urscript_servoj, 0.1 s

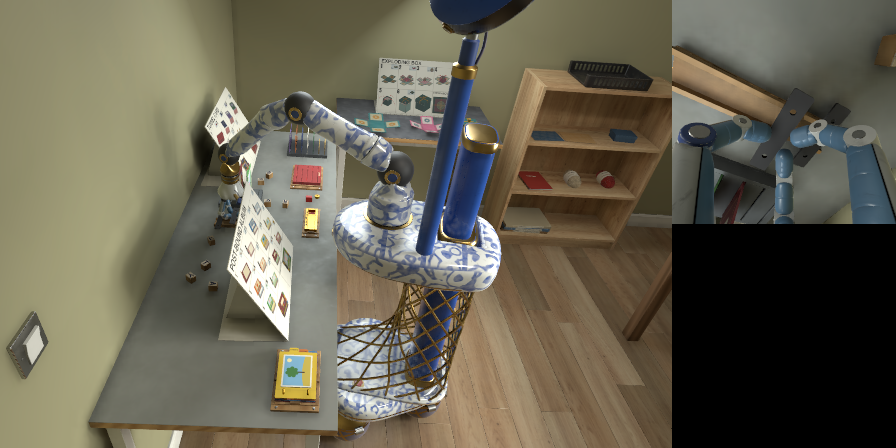R joints 5 59 -2 78 3 43 -18, 616 -63 36, 1 0 -100, 99 16 1, 21, tips 0 -22 133, 12 9 133, -15 9 132. Torso joints 593. Base. Camera 67 1292 1060, 10 -80 -59, -98 -17 7
servoj([0.0902, 1.0264, -0.0419, 1.3536, 0.0608, 0.7513, -0.3132])
rq_move(218)
set_thumb([0.000, -0.022, 0.133])
set_index([0.012, 0.009, 0.133])
set_middle([-0.015, 0.009, 0.132])
set_torso([0.593])
set_base([0.000, 0.000, 0.0000])

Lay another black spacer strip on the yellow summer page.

servoj([0.1249, 0.8682, -0.0366, 1.5612, 0.0794, 0.6703, -0.3227])
rq_move(244)
set_thumb([0.000, -0.018, 0.131])
set_index([0.011, 0.005, 0.131])
set_middle([-0.016, 0.008, 0.132])
